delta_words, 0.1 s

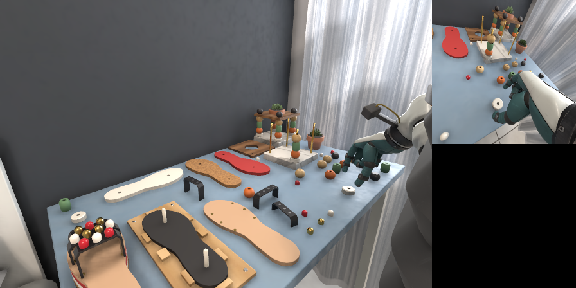R 351 289 543, -31 95 3, 11 0 99, 41, tips 15 8 124, 15 85 126, 6 43 74, -10 40 66, -21 39 59. Base. Camera 346, -1 33 94, 100 4 0

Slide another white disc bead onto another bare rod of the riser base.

R left 1 down 7 tipaway 0 close 4t500505500i500496500m500500500r500500500l500500500 B500500500
